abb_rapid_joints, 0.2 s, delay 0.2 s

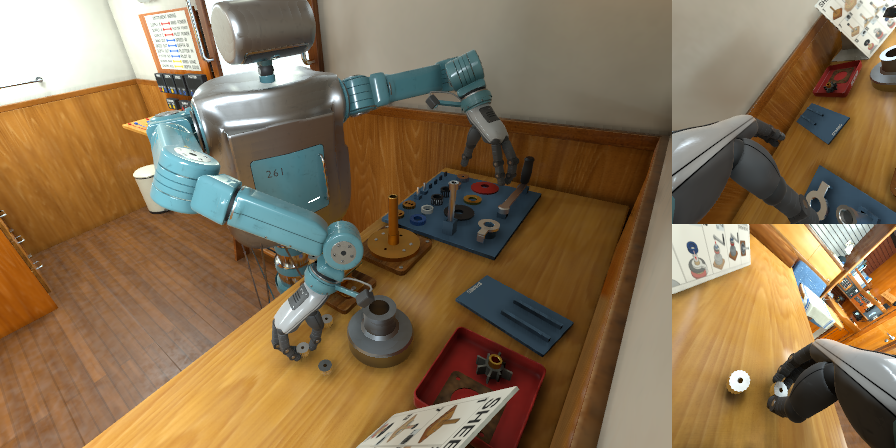R joints 102 5 -121 70 -89 96 -22, 531 -147 860, 0 0 -100, -9 -100 0, 17, tips 15 30 124, 24 62 125, 7 63 125. L joints 121 86 -98 128 75 -73 45, 444 357 1052, 0 0 -100, -100 0 0, 96, tips 15 12 123, 24 -106 124, 6 -106 125. Torso joints 277. Base. Camera 959 -231 1397, -78 33 -54, 44 89 -9
T_ROB_R: MoveAbsJ [102.0,5.5,-121.4,70.0,-89.4,96.3,-22.0], vmax, fine, tool0;
T_ROB_R: g_MoveTo 17.3;
T_ROB_R: Set_thumb [15.3,30.0,123.9];
T_ROB_R: Set_index [24.4,61.7,125.3];
T_ROB_R: Set_middle [6.5,62.8,125.1];
T_ROB_L: MoveAbsJ [121.2,85.8,-97.8,128.2,75.3,-73.2,44.5], vmax, fine, tool0;
T_ROB_L: g_MoveTo 96.0;
T_ROB_L: Set_thumb [14.6,12.1,123.0];
T_ROB_L: Set_index [24.1,-105.9,124.2];
T_ROB_L: Set_middle [6.4,-106.3,125.1];
Set_torso [277.1];
Set_base [0.0,0.0,0.0];

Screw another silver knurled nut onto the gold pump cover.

T_ROB_R: MoveAbsJ [103.3,5.9,-120.9,71.0,-88.8,97.2,-22.0], vmax, fine, tool0;
T_ROB_R: g_MoveTo 2.1;
T_ROB_R: Set_thumb [16.3,44.6,120.1];
T_ROB_R: Set_index [23.1,54.7,123.3];
T_ROB_R: Set_middle [6.3,54.9,122.2];
T_ROB_L: Set_thumb [14.7,12.1,123.2];
T_ROB_L: Set_index [24.2,-105.4,124.3];
T_ROB_L: Set_middle [6.3,-106.5,125.1];
Set_base [0.1,0.0,0.0];
